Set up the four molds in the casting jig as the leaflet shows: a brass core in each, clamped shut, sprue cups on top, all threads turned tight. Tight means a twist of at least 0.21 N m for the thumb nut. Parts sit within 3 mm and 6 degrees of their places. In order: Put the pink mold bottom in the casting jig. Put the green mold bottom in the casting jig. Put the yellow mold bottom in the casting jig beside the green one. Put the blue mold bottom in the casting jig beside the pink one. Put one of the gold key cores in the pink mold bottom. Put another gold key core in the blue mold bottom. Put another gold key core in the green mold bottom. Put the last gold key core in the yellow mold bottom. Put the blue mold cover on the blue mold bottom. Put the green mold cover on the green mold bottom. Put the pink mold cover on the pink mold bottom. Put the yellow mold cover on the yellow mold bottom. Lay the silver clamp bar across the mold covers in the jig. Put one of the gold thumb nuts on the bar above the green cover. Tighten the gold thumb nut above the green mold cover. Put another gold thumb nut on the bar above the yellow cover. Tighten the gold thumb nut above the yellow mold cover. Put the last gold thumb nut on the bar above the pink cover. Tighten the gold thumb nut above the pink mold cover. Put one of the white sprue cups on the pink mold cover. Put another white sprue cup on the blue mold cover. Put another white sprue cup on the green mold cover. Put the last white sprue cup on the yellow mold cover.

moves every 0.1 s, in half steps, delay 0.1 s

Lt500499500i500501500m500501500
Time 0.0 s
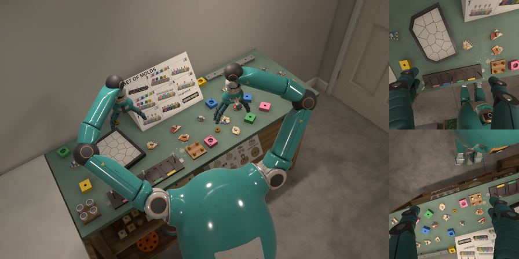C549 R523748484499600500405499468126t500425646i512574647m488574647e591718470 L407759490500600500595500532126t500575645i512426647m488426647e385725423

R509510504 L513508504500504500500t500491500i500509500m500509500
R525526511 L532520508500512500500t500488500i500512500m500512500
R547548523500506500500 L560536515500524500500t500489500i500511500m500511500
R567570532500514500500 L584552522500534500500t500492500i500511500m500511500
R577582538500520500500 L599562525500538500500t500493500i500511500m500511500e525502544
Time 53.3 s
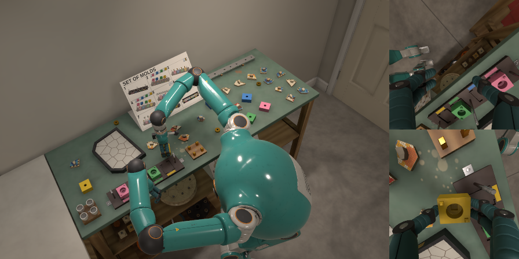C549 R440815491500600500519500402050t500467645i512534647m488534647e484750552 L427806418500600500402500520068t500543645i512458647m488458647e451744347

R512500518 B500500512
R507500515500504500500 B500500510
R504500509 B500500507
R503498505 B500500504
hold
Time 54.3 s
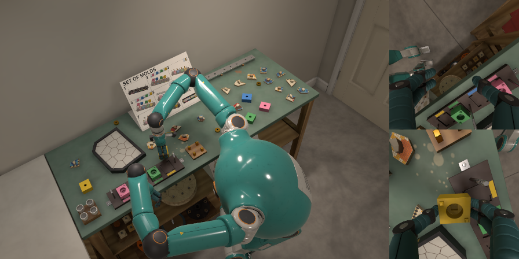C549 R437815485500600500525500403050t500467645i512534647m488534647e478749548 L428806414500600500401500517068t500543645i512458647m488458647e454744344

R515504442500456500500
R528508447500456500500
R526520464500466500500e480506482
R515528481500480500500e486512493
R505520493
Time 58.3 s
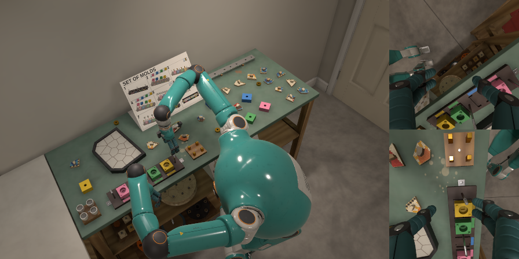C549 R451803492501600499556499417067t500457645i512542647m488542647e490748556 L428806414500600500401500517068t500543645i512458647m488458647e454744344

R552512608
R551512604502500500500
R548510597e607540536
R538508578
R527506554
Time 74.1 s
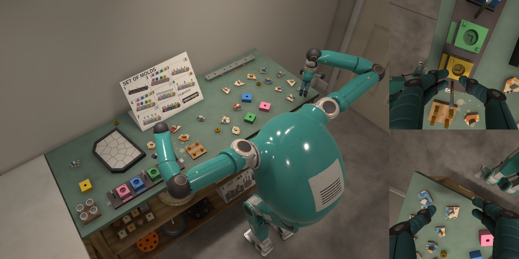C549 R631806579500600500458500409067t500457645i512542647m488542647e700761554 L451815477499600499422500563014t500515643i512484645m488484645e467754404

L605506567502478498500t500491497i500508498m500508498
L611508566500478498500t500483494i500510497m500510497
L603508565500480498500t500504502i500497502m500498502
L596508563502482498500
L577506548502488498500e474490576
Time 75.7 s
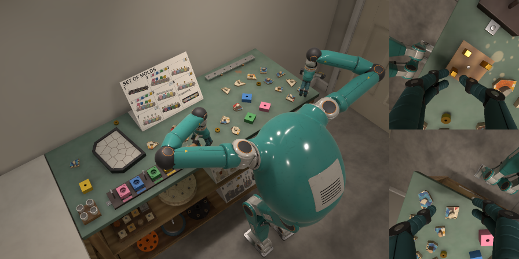C549 R631806579500600500458500409067t500457645i512542647m488542647e700761554 L487823499500600500411500545018t500518646i512482647m488483647e455752433

hold
hold
hold
Lt500495500i500506500m500505500
L498500500
Lt500495500i500506500m500505500
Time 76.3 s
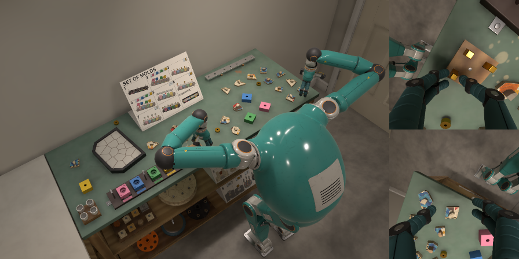C549 R631806579500600500458500409067t500457645i512542647m488542647e700761554 L487824499500600500411500545012t500515646i512486647m488485647e454752433

Lt500495500i500506500m500506500
Lt500495500i500506500m500506500
Lt500499500i500501499m500506500
Lt500501500m500506500
Lt500496498i500506498m500502499
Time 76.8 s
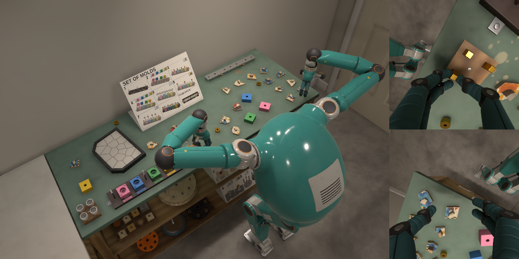C549 R631806579500600500458500409067t500457645i512542647m488542647e700761554 L487824499500600500411500545005t500513646i512488647m488493647e454752433

Lt500492497i500509498m500503498
Lt500490496i500509497m500503497
hold
Li500510496
Lt500493497
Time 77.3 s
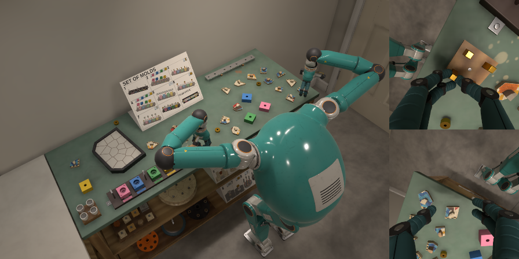C549 R631806579500600500458500409067t500457645i512542647m488542647e700761554 L487824499500600500411500545000t500510645i512488648m488497644e454752433

hold
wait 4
L500476500
L500446500
L498416498
L491398494
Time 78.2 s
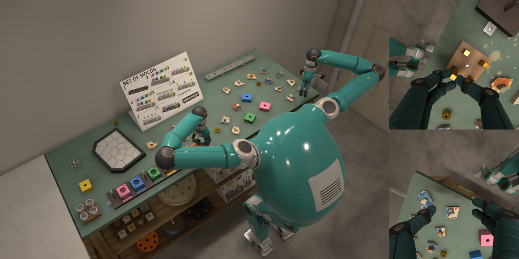C549 R631806579500600500458500409067t500457645i512542647m488542647e700761554 L487813499500600500411500545000t500510645i512488648m488497644e456750431

L470406482
L446430466
L420460448
L402484438
L395496433
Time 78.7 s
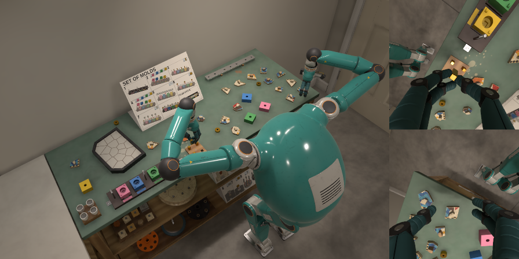C549 R631806579500600500458500409067t500457645i512542647m488542647e700761554 L470797489501600500411500545000t500510645i512488648m488497644e461751415

L393500434e529520439
L393502435e524518455
L393502435e520514466
L393502434498498502500e515510475
L393500434e509504486
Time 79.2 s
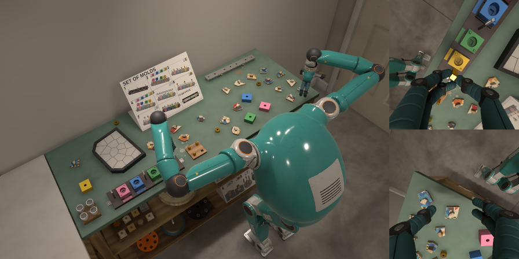C549 R631806579500600500458500409067t500457645i512542647m488542647e700761553 L440797470501600500410501544000t500510645i512488648m488497644e468756403

L391500434e503502495
L393502434
L391502434
L391502436
L393506435
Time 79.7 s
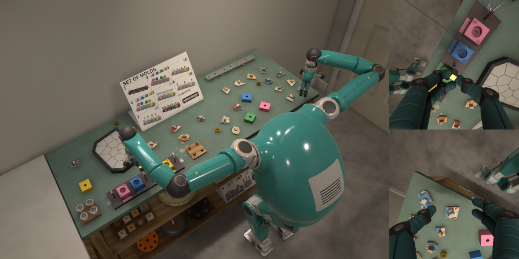C549 R631806579500600500458500409067t500457645i512542647m488542647e700761553 L410797451501600500410501544000t500510645i512488648m488497644e466755405

L400514440
L422532456
L447550472
L475556487
L491552498t500494498i500512495
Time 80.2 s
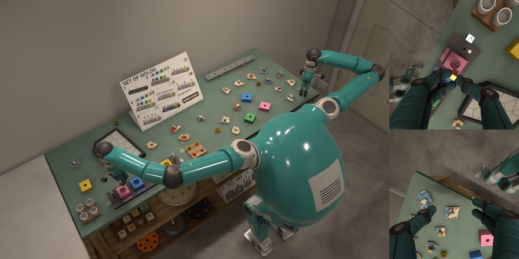C549 R631806579500600500458500409067t500457645i512542647m488542647e700761554 L393807441501600500410501544000t500510645i512488648m488497644e462754413

L498532500
hold
L500500502
hold
L500502500
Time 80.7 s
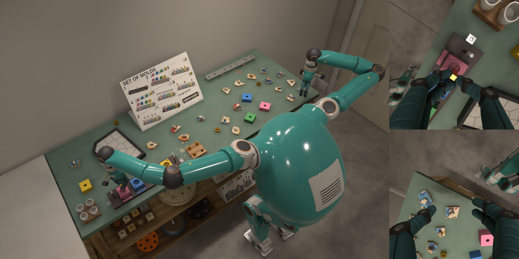C549 R631806579500600500458500409067t500457645i512542647m488542647e700761554 L393811441500600500410500544000t500510645i512489648m488497644e462754412

L500512500
L500522500498500498500
L500526500495500497500
L500526500495500497500
L500516498
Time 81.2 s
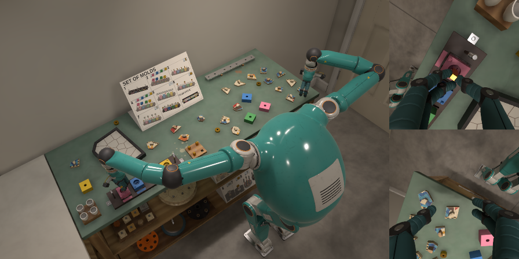C549 R631806579500600500458500409067t500457645i512542647m488542647e700761554 L393816441502600497410503544000t500510645i512489648m488497644e461755414

hold
L500500500
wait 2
L500502500
hold
L500504500
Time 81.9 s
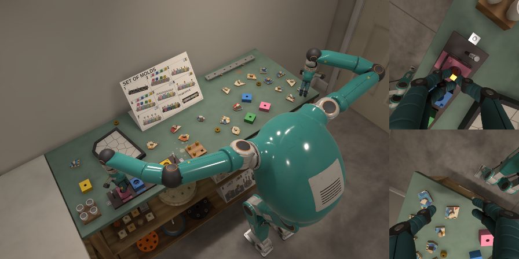C549 R631806579500600500458500409067t500457645i512542647m488542647e700761554 L392817440502600497410503544000t500510645i512489648m488497644e461755414

L500504500
L500504500
L500504500
L500506500500504500500
L500506500500508500500
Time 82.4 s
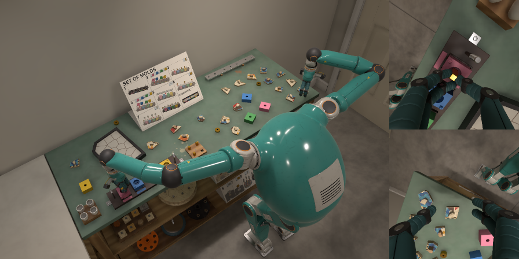C549 R631806579500600500458500409067t500457645i512542647m488542647e700761554 L392818440502600497411503545000t500510645i512489648m488497644e461755414

L500504502500508500500
L502504502500506500500
L500504500500504500500
L500500500500500500500
L500500500500496500500
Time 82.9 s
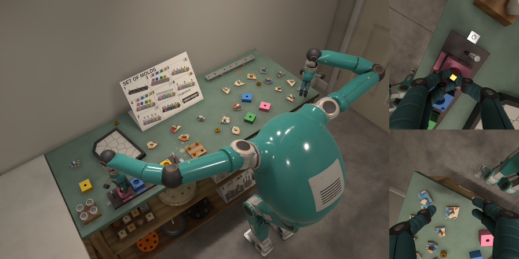C549 R631806579500600500458500409067t500457645i512542647m488542647e700761554 L393819440501600497413503549000t500510645i512488648m488497644e461755414

hold
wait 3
Lt500495498i500509496
L500500500500500498500t500498499i500504499
Lt500501500i500499500m500499500
Lt500502500i500498500m500498500
